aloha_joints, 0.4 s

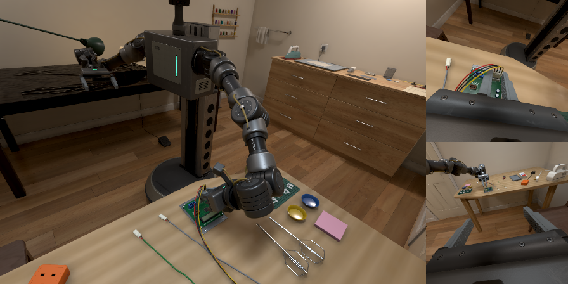R joints 42 46 -30 136 -52 -1 -101, 429 -84 207, 22 94 -26, 97 -21 7, 110. L joints 74 61 -123 30 50 112 -91, 461 583 57, -12 -79 -60, -99 15 0, 20. Torso joints 627. Camera 837 875 545, -67 -51 -53, -64 76 9
[1.290, 1.068, -2.148, 0.517, 0.867, 1.950, -1.597, 0.18, 0.735, 0.803, -0.518, 2.382, -0.901, -0.016, -1.771, 1.00, 0.627]

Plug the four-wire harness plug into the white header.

[1.257, 1.057, -2.142, 0.498, 0.860, 1.939, -1.624, 0.00, 0.735, 0.803, -0.518, 2.382, -0.901, -0.016, -1.771, 1.00, 0.627]
